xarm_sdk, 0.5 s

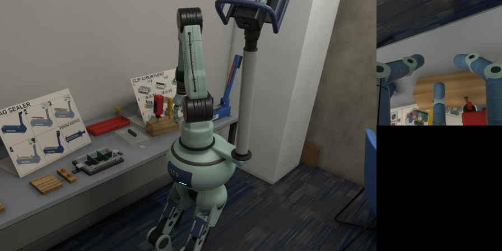R -213 -260 131, -2 0 -100, 66 -75 -1, 47, tips 0 -32 146, 27 16 147, -27 16 147. Base. Camera 1105 882 920, -70 -57 -43, -66 75 8
arm.set_servo_cartesian([-213.5, -260.4, 131.1, -179.6, 0.8, 41.3])
arm.set_gripper_position(283)
arm.move_thumb(0.0, -32.0, 146.4)
arm.move_index(27.2, 15.8, 147.0)
arm.move_middle(-27.4, 15.9, 146.8)
base.move(0.0, 0.0, 0.0)

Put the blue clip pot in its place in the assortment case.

arm.set_servo_cartesian([-214.4, -260.4, 130.8, -179.6, 0.7, 41.3])
arm.move_thumb(0.0, -32.7, 146.6)
arm.move_index(27.4, 15.8, 147.1)
arm.move_middle(-27.5, 15.9, 146.8)
base.move(-84.8, -6.6, -0.3)
